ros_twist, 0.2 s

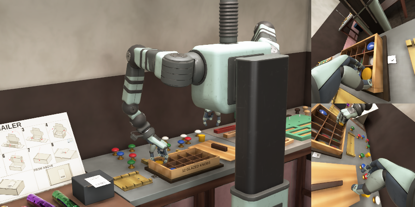R 420 -260 909, -2 0 -100, 62 78 -1, 27, tips 13 12 105, 13 66 105, 5 37 62, -8 34 55. L 362 93 820, 2 3 -100, 71 70 4, 20, tips 12 -17 104, 12 -62 105, 5 -37 57, -8 -34 51. Base. Camera -992 1035 1451, 80 -55 -22, -57 -82 -3

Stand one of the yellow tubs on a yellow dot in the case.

right_twist: {linear: {x: 0.054, y: -0.017, z: -0.015}, angular: {x: 0.00, y: 0.00, z: 0.00}}
right_gripper: {position: 0.030}
right_thumb: {thumb_x: -0.001, thumb_y: 0.011, thumb_z: 0.000}
right_index: {index_x: 0.000, index_y: -0.006, index_z: 0.000}
right_middle: {middle_x: 0.000, middle_y: 0.000, middle_z: 0.000}
right_ring: {ring_x: 0.000, ring_y: 0.000, ring_z: 0.000}
left_twist: {linear: {x: 0.000, y: 0.001, z: 0.052}, angular: {x: 0.00, y: 0.00, z: 0.00}}
left_gripper: {position: 0.026}
left_thumb: {thumb_x: 0.000, thumb_y: 0.000, thumb_z: 0.000}
left_index: {index_x: 0.000, index_y: 0.000, index_z: 0.000}
left_middle: {middle_x: 0.000, middle_y: 0.000, middle_z: 0.000}
left_ring: {ring_x: 0.000, ring_y: 0.000, ring_z: 0.000}
cmd_vel: {linear: {x: 0.000, y: 0.000}, angular: {z: 0.00}}
